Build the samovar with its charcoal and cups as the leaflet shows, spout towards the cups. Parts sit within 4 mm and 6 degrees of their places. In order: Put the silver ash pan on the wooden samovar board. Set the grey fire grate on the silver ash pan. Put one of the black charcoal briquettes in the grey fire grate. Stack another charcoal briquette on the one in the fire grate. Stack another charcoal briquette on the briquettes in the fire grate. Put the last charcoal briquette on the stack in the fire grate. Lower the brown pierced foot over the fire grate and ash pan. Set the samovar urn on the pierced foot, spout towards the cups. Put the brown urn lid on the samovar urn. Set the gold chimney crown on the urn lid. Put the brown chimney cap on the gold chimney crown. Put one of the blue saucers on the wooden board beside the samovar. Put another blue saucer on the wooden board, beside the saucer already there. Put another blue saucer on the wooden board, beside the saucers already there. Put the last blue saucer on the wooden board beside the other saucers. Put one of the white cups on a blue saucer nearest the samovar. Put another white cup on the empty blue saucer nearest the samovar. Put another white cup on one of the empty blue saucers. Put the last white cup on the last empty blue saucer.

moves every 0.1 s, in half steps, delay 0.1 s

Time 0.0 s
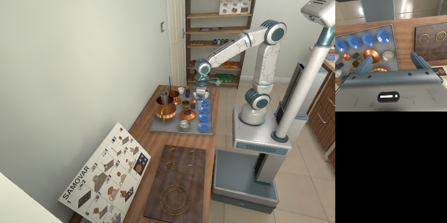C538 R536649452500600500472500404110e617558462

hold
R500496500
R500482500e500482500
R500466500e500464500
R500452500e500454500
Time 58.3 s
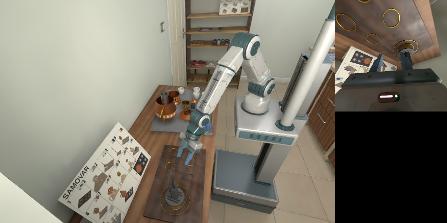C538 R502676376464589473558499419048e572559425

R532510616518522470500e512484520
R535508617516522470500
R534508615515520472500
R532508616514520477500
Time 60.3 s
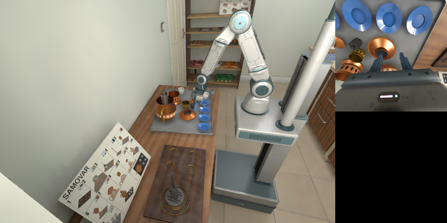C538 R531682488475597501495500400048e583546476

R516504576501512516500
R516504578501512516500
R518502584502514518500
R519502592504516520500
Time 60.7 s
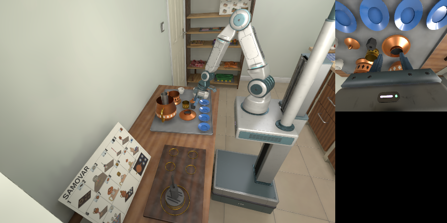C538 R534682504464593504487500401048e590547494

R516512587504514518500
R508528568503510514500
R498536541502506510500
R495534517
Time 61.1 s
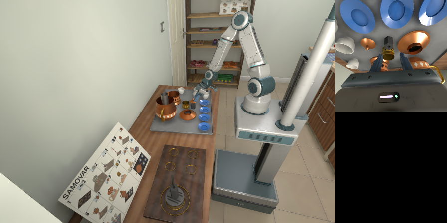C538 R536686520454588510478500402048e600553513

R497522505
R498510500
hold
hold
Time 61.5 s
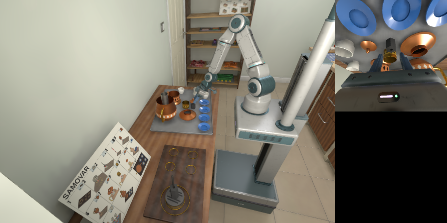C538 R535690521453588510478500403048e599558519

hold
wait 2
R494518501
R490538502
R486550503
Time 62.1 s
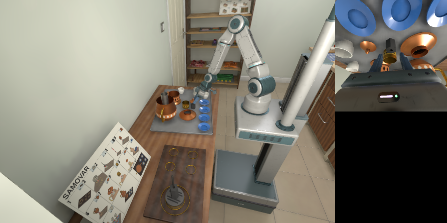C538 R535692521453588511478500403048e598559520

R486550503
R490542502
R494530501
R496514501
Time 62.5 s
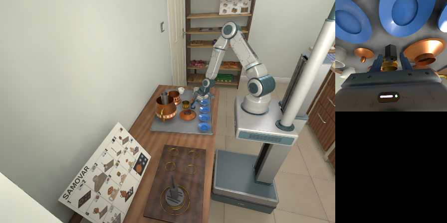C538 R532702522453588510478500403048e591568527

hold
R500500500
R500500500500500500460
R500500500500500500460
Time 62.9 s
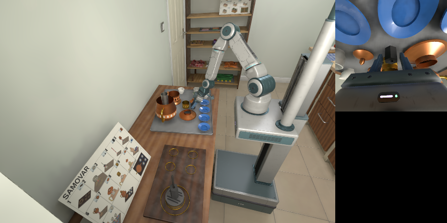C538 R532703522453588511478500403046e590569528

R500500500500500500469
hold
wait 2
R500476498
R498450492
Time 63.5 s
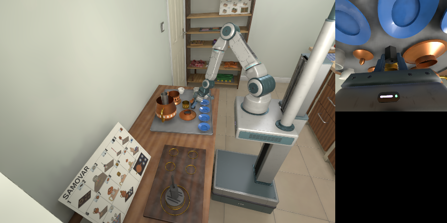C538 R532703522453588510478500403031e590570528

R493430469500496500500
R486426442500490500500
R479430419500486500500
R476438405500484500500
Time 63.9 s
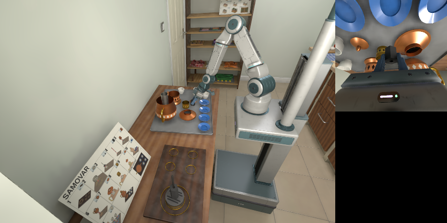C538 R530689514453588509482500402031e593558516

R475444399500484500500
R475446399500484500500
R474450397500482500500
R474454395498482500500
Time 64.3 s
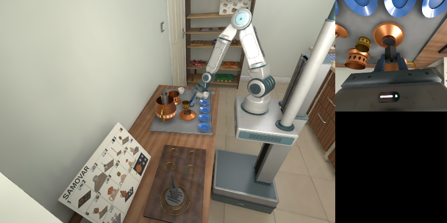C538 R525677493452588504493500400031e592548498

R472460394498482498500
R472462394500482500500
R473468391500482500500
R474470395500482500500
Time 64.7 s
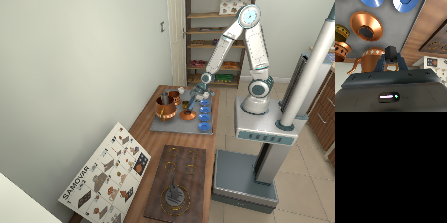C538 R519669471452588497506500400031e593542480

R475474401498484500500
R476476407498484500500
R479478410500484500500
R479478408500484500500
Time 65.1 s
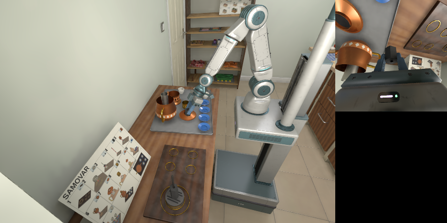C538 R515664451453588491518499402031e593540466

R477478403500484500500
R474476397500484500500
R475472391500482500500
R474472387500482500500
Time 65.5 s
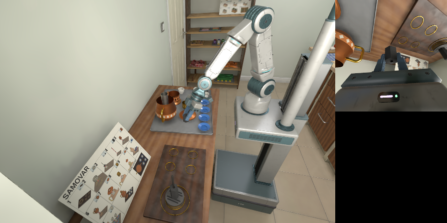C538 R510659431455588486529500404031e593541452

R475472389500482502500
R475474389498482502500
R474472387498482500500
R475472389500482500500
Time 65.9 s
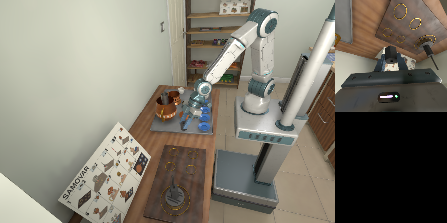C538 R504653408456588480541500409031e593543442

R473472389500482500500
R473472389498480500500
R475472391498480500500
R475474391500482500500
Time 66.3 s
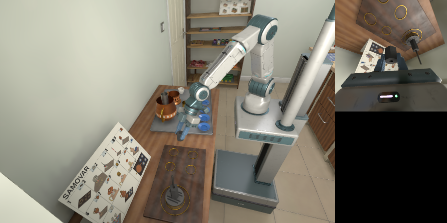C538 R499648384460588475553500415031e589547433

R475474389500482500500
R473472389498482502500
R475472391498482502500
R477472390500482500500
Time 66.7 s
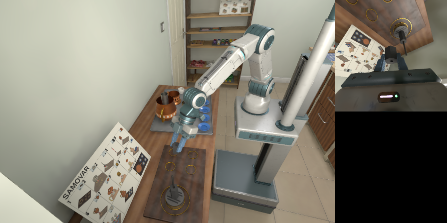C538 R493642361463588470563500423031e584553424

R475476393500482500500
R478496413498486500500
R485514438498490500500
R491526469
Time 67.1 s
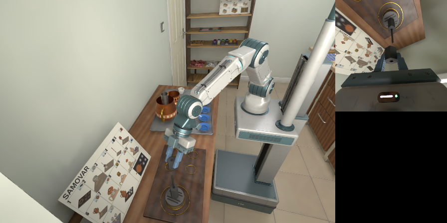C538 R489640341467588466572500430031e576563414

R498528490
R500520502
R500506502
hold
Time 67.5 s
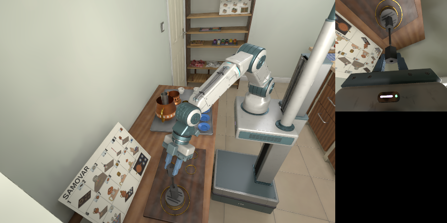C538 R488644339467588465572499431031e574567412

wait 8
R500510500
R500522502
R500526502
R500522500
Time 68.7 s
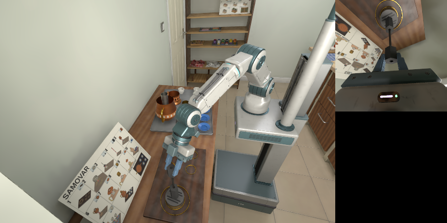C538 R488646339467588465572500431031e573568411

R500518500500498500500e500506492
R500518500
hold
hold
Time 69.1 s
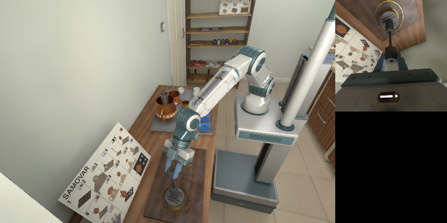C538 R488651339468588465573499432031e573569410

hold
hold
R500522500
R500544500
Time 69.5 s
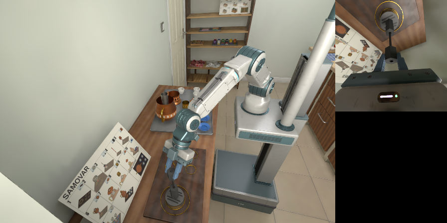C538 R488651339468588465573500432031e573569410

R500566502
R500570502
R500564502
R502550500
